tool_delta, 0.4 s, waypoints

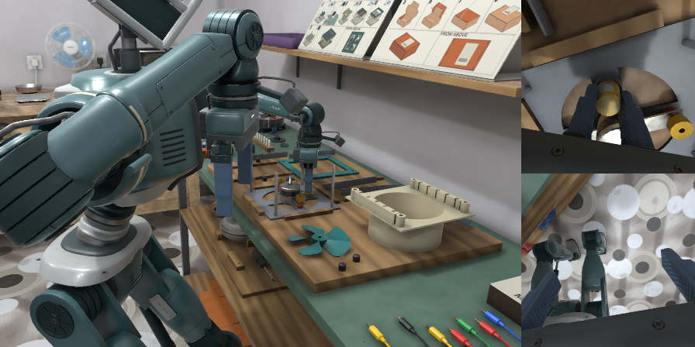R -34 234 605, 0 100 0, -18 0 -98, 110. L 141 469 1251, 1 100 0, -15 1 -99, 23. Base. Camera 1333, 0 33 95, 100 -1 0

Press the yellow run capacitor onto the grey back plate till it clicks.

R501499500500500500500 L501499505500499500477 B500500500
